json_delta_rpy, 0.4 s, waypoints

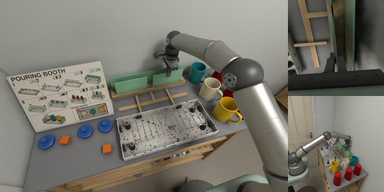R 721 85 110, 0 0 -100, 100 -1 0, 6. Base. Camera 162 392 682, 60 -16 -78, -28 -96 -1

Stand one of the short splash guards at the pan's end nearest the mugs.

{"arm": {"position": {"x": -0.1, "y": 0.0, "z": 7.0}, "rotation": {"roll": 0.1, "pitch": 0.1, "yaw": 0.6}, "grip": 0.03}, "base": {"forward": -0.6, "left": 0.0, "turn_left": 0.0}}
